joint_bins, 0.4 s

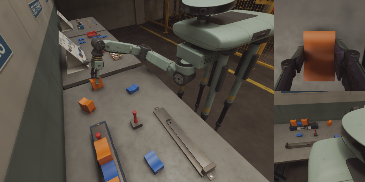R joints 75 99 -66 85 -84 94 2, 759 -278 68, 34 7 -94, 19 -98 0, 46. Torso joints 519. Base. Camera 766 583 598, -25 -73 -64, -91 40 -9

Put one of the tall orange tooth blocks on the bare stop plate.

128 134 148 141 149 146 114 70 128 128 128 128
